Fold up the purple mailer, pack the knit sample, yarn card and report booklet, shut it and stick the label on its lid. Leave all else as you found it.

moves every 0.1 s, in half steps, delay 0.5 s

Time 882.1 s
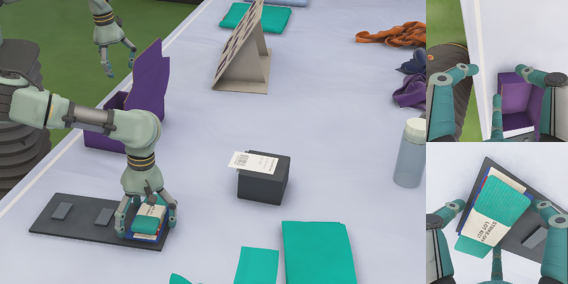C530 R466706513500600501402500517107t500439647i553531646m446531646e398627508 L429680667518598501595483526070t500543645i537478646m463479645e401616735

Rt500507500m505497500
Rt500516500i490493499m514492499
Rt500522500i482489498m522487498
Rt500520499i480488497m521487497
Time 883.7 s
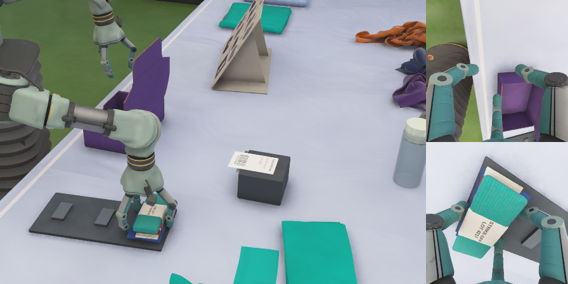C530 R466705513500600501402500517085t500440646i537525646m461526646e398627508 L429680667518598501595483525070t500543645i537478646m463479645e401616735

R401450554t500519499
R403452560500502500500t500518500i494486498m506488499
R407454568t500516500i498488499m501490499
R409458575500502502500t500514500i501490500m499492500
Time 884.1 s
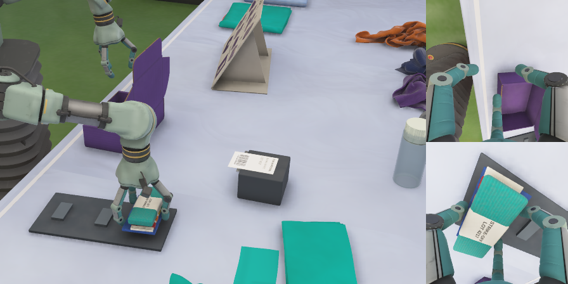C530 R460699515500600500402500518087t500440646i539526646m459526646e392623503 L429680667517598501595483525070t500543645i537478646m463479645e401616735

R413462581502502502500t500513500i501492500m498493500
R417466585502504502500e488486496
R422468591t500514500i499491499m500492499
R428470595500504500500t500515500i498490499m501490499
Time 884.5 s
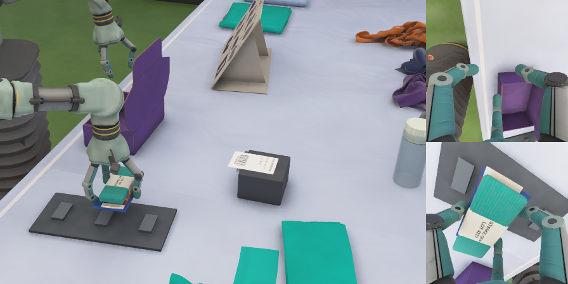C530 R443691525501600500402501519085t500440646i538524646m460525646e380620495 L428680667518598501595483526070t500543645i537478646m463479645e401616735

R434474601t500516500i497489499
R438478605500504502500
R446480609t500515500
R454482611502504502500i498490499
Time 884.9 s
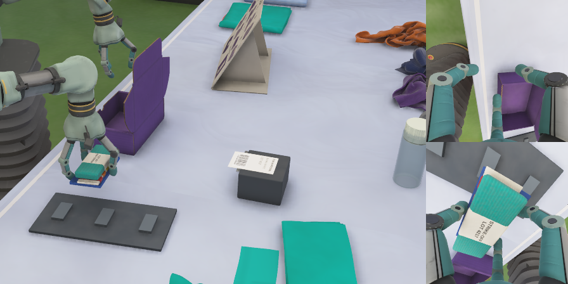C530 R428685540500600500402500521087t500440646i539525647m460526647e376618493 L428680667517598501595483525070t500543645i537478646m463479645e401616735

R464486615
R470490618502504500500i499491499m500492500e593478580
R480492620500504500500t500514500
R490494622
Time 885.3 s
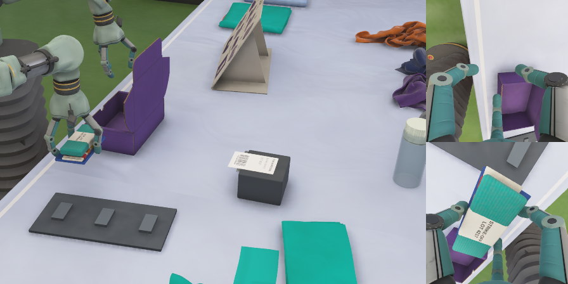C530 R417682558500600499403500523086t500439646i538525646m460525646e383615497 L428680667518598501595483525070t500543645i537478646m463479645e401616735

R500496622500504500500t500515500i498490499
R512500620
R524500616502504500500
R534502613
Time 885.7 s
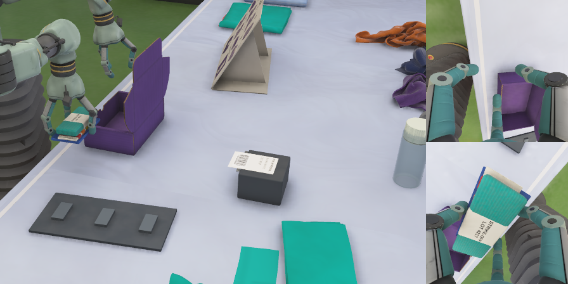C530 R412680578500600500403500525087t500440646i538525646m459526646e399611511 L429680667518598502595483525070t500543645i537478646m463479645e401616734

R544504609
R554506605502502498500
R560506595
R561506581
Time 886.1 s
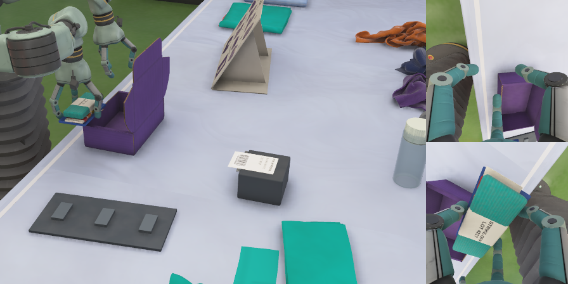C530 R414680600500600499404500527086t500440646i538525646m459526647e414611531 L429680668518598501595483525070t500543645i537478646m463479645e401616734

R547504557
R526500528
R508498508
hold
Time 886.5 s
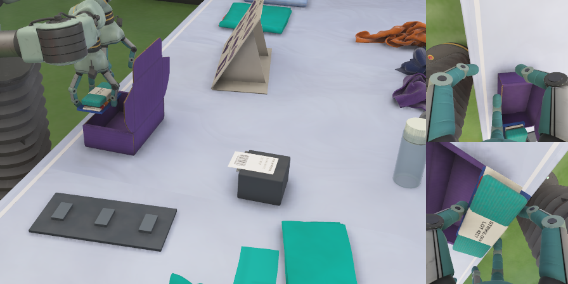C530 R423682619500600500404500528087t500440646i538525646m459526647e422612550 L428680668518598501595483525070t500543645i537478646m463479645e401616735

hold
hold
hold
hold
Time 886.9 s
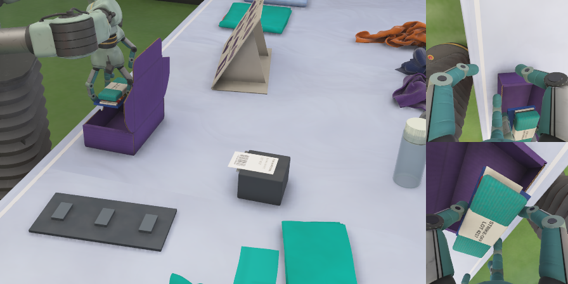C530 R430683626500600500404500528087t500440646i538525646m459526647e424613557 L429680668518598501595483525070t500543645i537478646m463479645e401616735

R498498496
hold
hold
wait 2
R512506494
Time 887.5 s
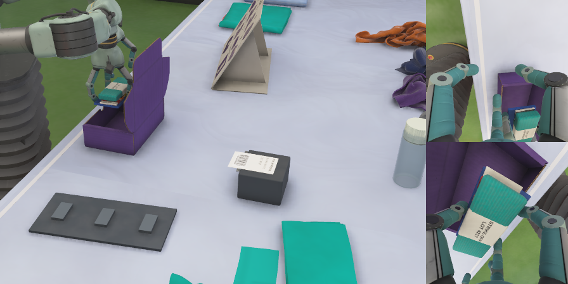C530 R430683626500600500404500528087t500440646i538525646m459526647e424613557 L429680668518598501595483526070t500543645i537478646m463479645e401616735

R526516490
R536524487
R536528487
R526542490
R512556494e506536508
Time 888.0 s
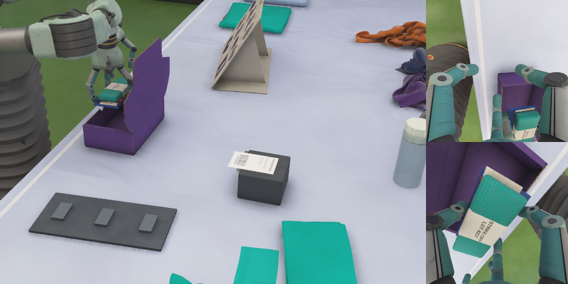C530 R430683626500600500404500528087t500440646i538525646m459526647e424613556 L428680668518598501595483526070t500543645i537478646m463479645e401616735

R500568498e506542508
R498568500
R496562500
R498552500
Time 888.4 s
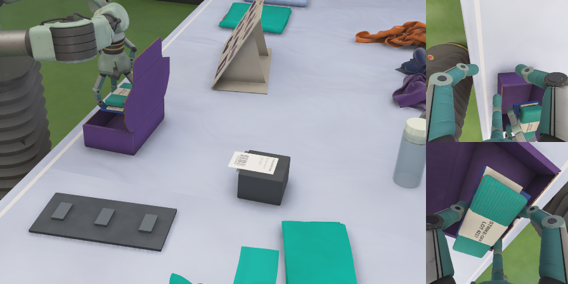C530 R436687624500600500404500528087t500440646i538525646m459526647e425617555 L429680668518598501595483526070t500543645i537478646m463479645e401616735

R498538500
R498526500
R498512500
hold
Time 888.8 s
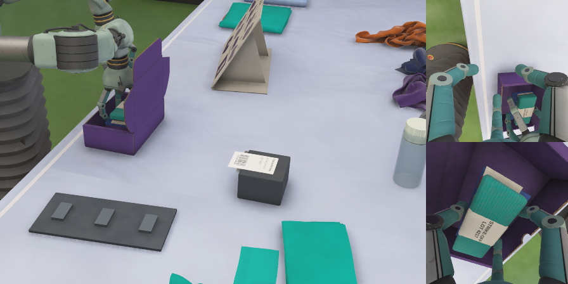C530 R437700624500600500404500528087t500440646i538525646m459526647e425624556 L428680668518598501595483526070t500543645i537478646m463479645e401616735

hold
R498498498t500511500i497494499m502495499
Rt500504500i499497500m500498500
Rt500499500i501500500m499500500
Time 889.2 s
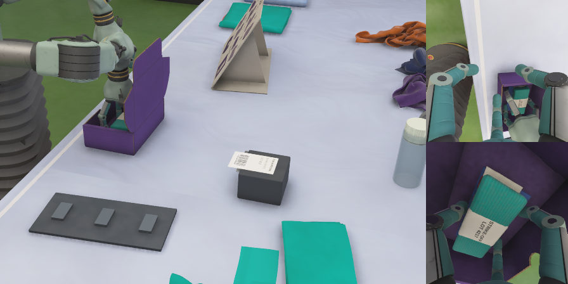C530 R437707624500600500404500528087t500440646i538525646m459526647e426628557 L428680668518598501595483526070t500543645i537478646m463479645e401616735

Rt500498500i503501500m498501500
Rt500497500i504502500m496502500
Rt500497500i505502500m495502500
Rt500491500i519509500m485507500
Rt500495500i521509499m487506500
Rt500500501i521509499m490504500
Rt500505501i509503499
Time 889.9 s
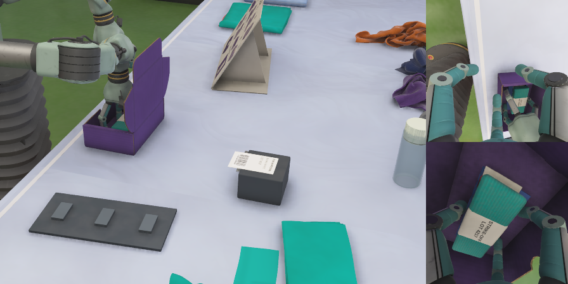C530 R437707624500600500404500528090t500437646i539526646m459526646e426628557 L428680668518598501595483526070t500543645i537478646m463479645e401616735

Ri499499500
Rt500502500i495497501
Ri495498501
hold
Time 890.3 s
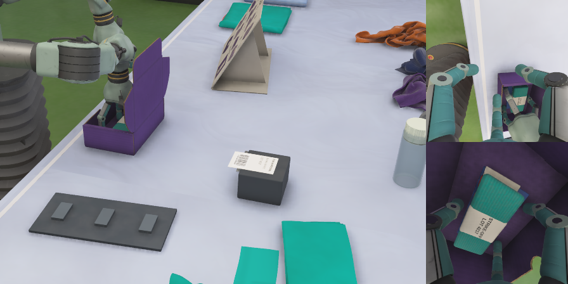C530 R437707624500600500404500528116t500430646i556533646m446532647e426628557 L428680668518598501595483526070t500543645i537478646m463479645e401616735

R498492500i498499500
R498462500
R498426500
R498398500
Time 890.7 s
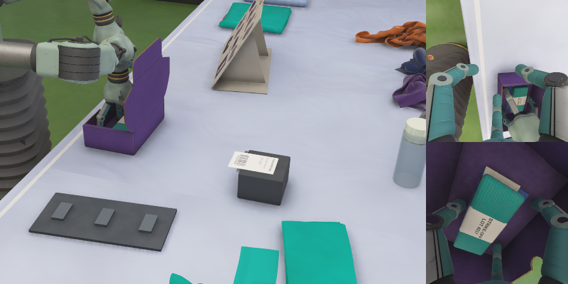C530 R437707624500600500404500528115t500435647i559533646m444533647e426628557 L428680668518598501595483526070t500543645i537478646m463479645e401616735

R494394498
R474402488500494496500
R452414475500490492500
R433422451500482486500
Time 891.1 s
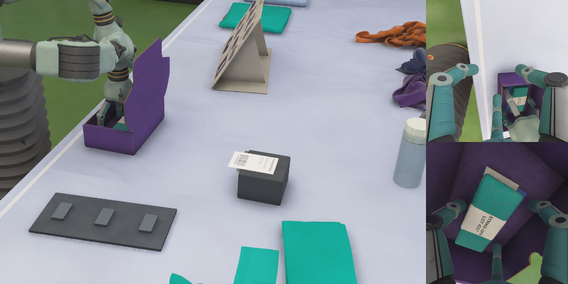C530 R437702624500600500404500528114t500435647i556532647m444533647e426625556 L429680668517598501595483526070t500543645i537478646m463479645e401616735

R423428431500478482500
R425436421498476480500
R435450425498478480500
R459468451498484486500
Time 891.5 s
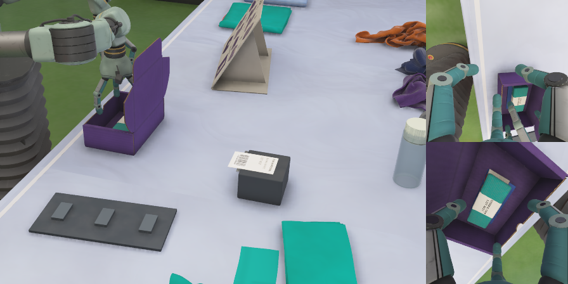C530 R434685622503600500403502526114t500435647i556532647m444533647e423613553 L429680668518598501595483525070t500543645i537478646m463479645e401616735

R480486476
hold
hold
R498498502
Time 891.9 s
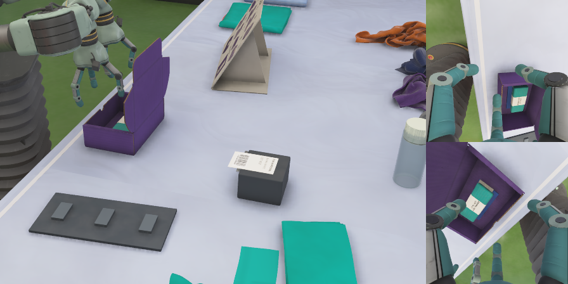C530 R422673610515599501402515512114t500435647i556532647m444533647e417604540 L428680668518598501595483525070t500543645i537478646m463479645e401616735

hold
hold
hold
R498496502
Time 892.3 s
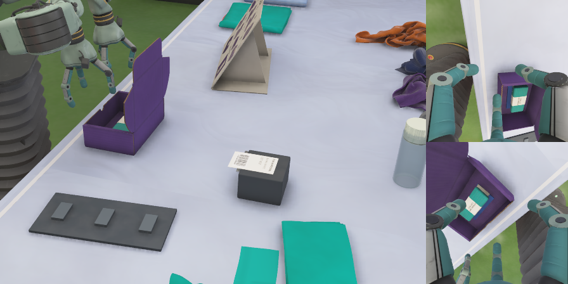C530 R420672606518598502402517509114t500435647i556532647m444533647e415602537 L429680668517598501595483526070t500543645i537478646m463479645e401616735

hold
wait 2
B500501499
B498505491
B495514476
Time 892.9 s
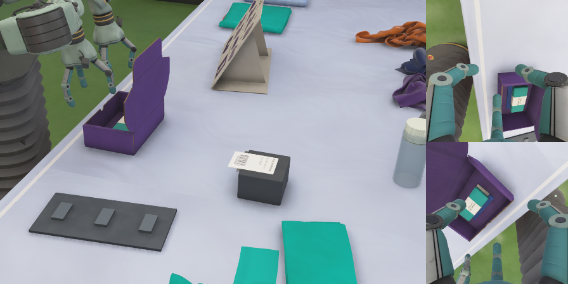C530 R419672607517598502402517509114t500435647i556532647m444533647e415602537 L428680668518598501595483525070t500543645i537478646m463479645e401616735

B491524459
B488533445
B487539435
R496496504 B486542430
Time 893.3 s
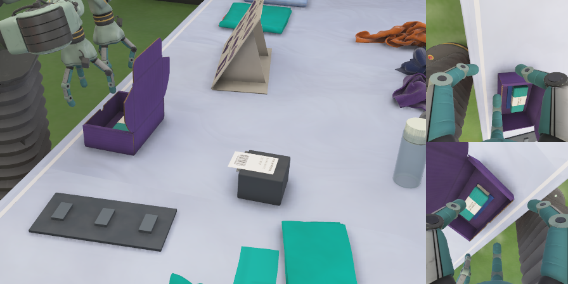C530 R419672606517598501402517510114t500435647i556532647m444533647e414602537 L429680667517598501595483525070t500543645i537478646m463479645e402616735

B486541430
B487537436
B490531446
B492523460
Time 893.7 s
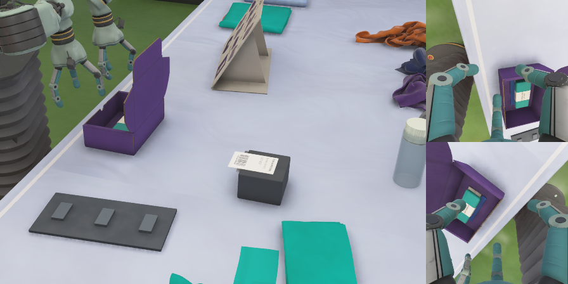C530 R409671605518598499404517524114t500435647i556532647m444533647e395602537 L428680663518598499598483511070t500543645i537478646m463479645e411616734

B495513477
hold
hold
hold
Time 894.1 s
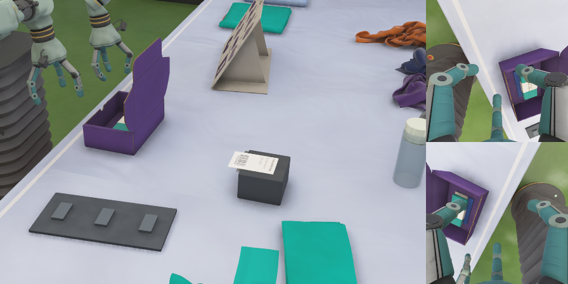C530 R398671605517598495410517541114t500435647i556532647m444533647e370602540 L426680659517598495598483493070t500543645i537478646m463479645e423616731

hold
hold
R510476500508498500500t500504500i496498500m503498500 L508490504490474506500t500504501i504498501m497498501
R524456496518494498500t500512500i489494500m510494500 L522484504480448514500t500512501i511494501m489493501
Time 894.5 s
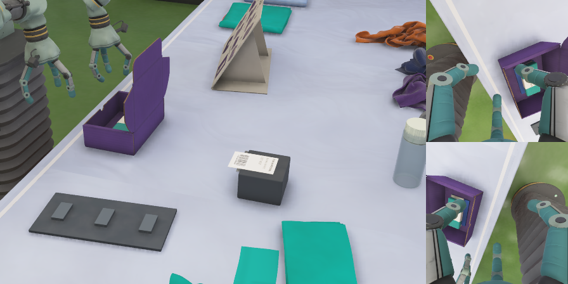C530 R395671604517598495412517544114t500435647i556532647m444533647e365602541 L426680658517598495598483489070t500543645i537478646m463479645e426616729

R546436491526492498500 L536486503474430522500t500520501i518490501m482489501
R560428489528492498500t500509500i489494500m510494500 L544492503474426524500t500518500i516491500
R570426487528492498500t500505500i490494500m510494500 L548500505476426526500t500511500m490494500
R574428489528492496500i490494500m510494500 L552506505478426526500
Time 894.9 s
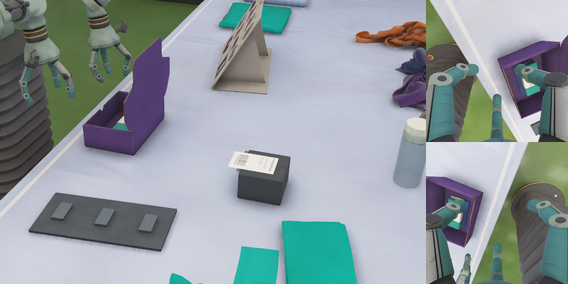C530 R396671604517599496412517544113t500435647i556532647m444532647e365602541 L426680657516598494598483492071t500544646i538478646m462479645e425616730

R576430489526492496500t500505500i490494500m510494500 L552510507480426528500
R578432489526492496500t500507500i490494500m510494500 L552512505482426530500
R580434489526492496500t500511500i495497500m509495500 L550516505483426534500
R582436491528492496500t500512500i496497500m505497500 L548520505483428534500
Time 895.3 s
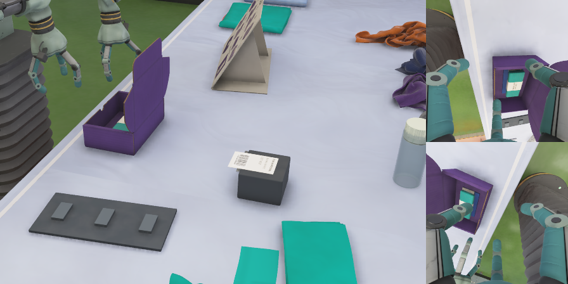C530 R406659603517598513410510542086t500447647i543525647m456526647e359602536 L434679657507598484593499537111t500564646i555468647m445468647e424623737

R584440491528492494500t500512500i496498500m504498500 L542524503485428536500
R586442491528492494500t500507498i488493497m511494497 L534526503487434536500
R588446491528492494500t500503500i498499500m502499500 L520520502492454526500
R588452493530492494500t500509498i490495497m510494497
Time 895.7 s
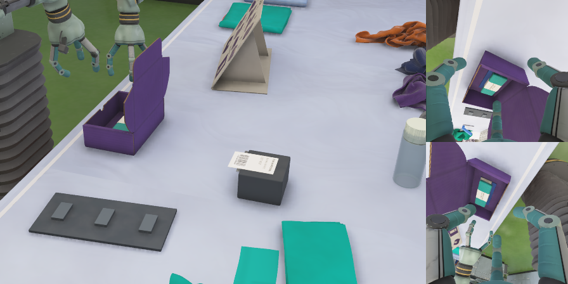C530 R420647601518594530408505539064t500455647i532519647m467519647e359603536 L443681658499597474565521573114t500565647i556468647m444468647e423632740

R588464495532492493500t500501501i504502501m496502501
R582478499532494493500
R566502505530494492500
R546522509524496494500
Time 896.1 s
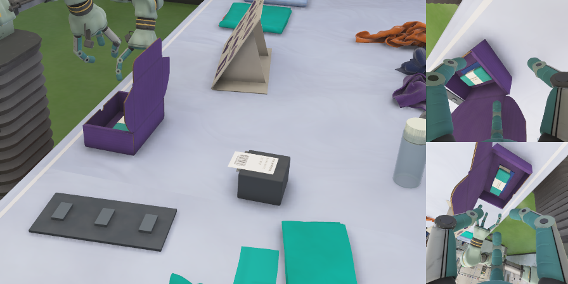C530 R436637600518587546406501534045t500466646i525514645m475514645e365604540 L450686658491593464526537589114t500565647i556468646m444468647e422639741

R524524506
R508510504506500498500
R498498502502500498500
hold
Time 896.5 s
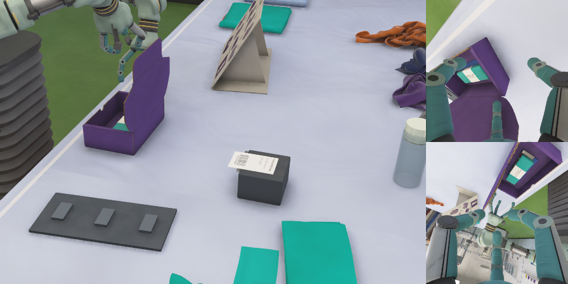C530 R451632600518576563404498530048t500467647i527516646m473516646e374607548 L450686658491593464523538590114t500565647i556468646m444468647e422640742

hold
hold
hold
R496500498 L498498498
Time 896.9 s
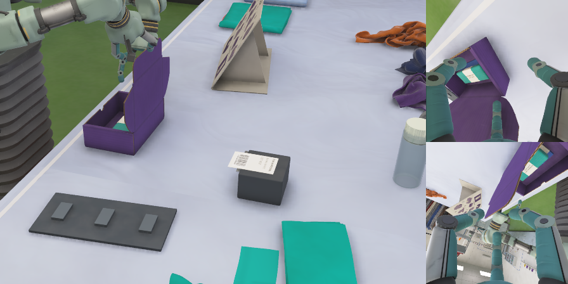C530 R454635601518571568404497528049t500467647i528516646m472516646e376611549 L450686658491593464523538590114t500565647i556468646m444468647e422640742

hold
hold
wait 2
R498512504t500505500i496498500m504498500 L496522498
R502524508 L494546494
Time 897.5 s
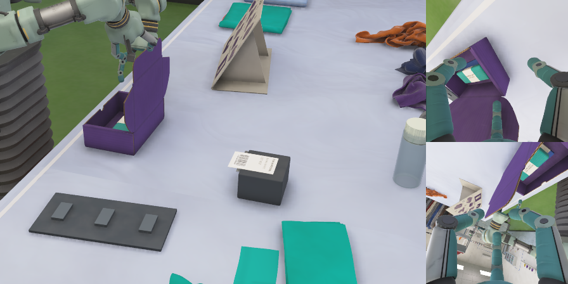C530 R454635601518571568404497528049t500467647i528516646m472516646e376612549 L450686658491593464523538590114t500565647i556468646m444468647e422640741

R504536510t500505500m504498500 L494554496
R504536512t500505500i496498500m504498500 L498540498
R502536508t500505500i496498500m504498500 L498528500
R500530504t500505500m504498500 L496526500
R500520498t500505500i496498500m504498500 L496526500i499502501
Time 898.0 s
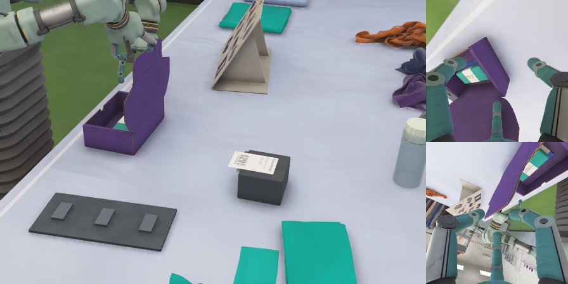C530 R455637602518571568404497528044t500470647i526515646m474515646e376613549 L449690658490593464523538590114t500565647i556468646m444468647e422642741

R502510498t500505500i496498500m504497500 Lm499503500
Rt500505500m504497500 Li499505502m499504501
R502500498t500505500i496498500m504497500 Li498506502m499505501
Rt500505500i496498500m504498500 L494522496i498507502m498506501
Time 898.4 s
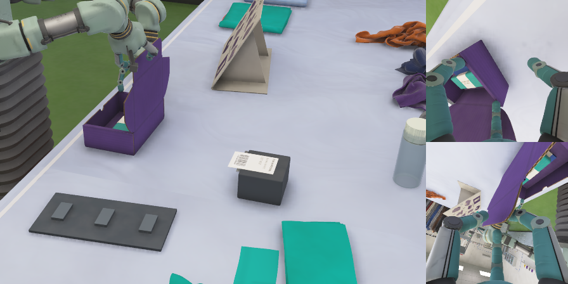C530 R455644603518571568404497528033t500476647i522513646m478513646e377617549 L450694658491592462523539589116t500565647i557465646m444465646e421645741

Rt500505500i496498500m504498500 Li497508502
Rt500505500i496498500m504498500 Lm498507501
Rt500505500i496498500m504497500 Li497509503m498507502
Rt500505500i496497500m505497500 Lm498507502
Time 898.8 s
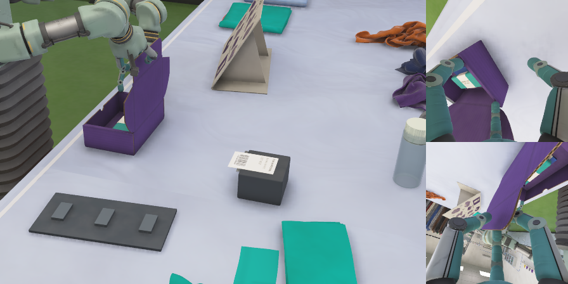C530 R456645603518571568404497528023t500482647i518511646m482510647e377618549 L450694658490591461523540588117t500565647i558464645m445464646e421646742

Rt500505500i496497500m505497500 Li497509503m497507502
Ri496497500m505497500 Li497510502m497507501
Rt500500499i500499500m506496499 Lm497508501
Ri501500500m506496499 Li496510502
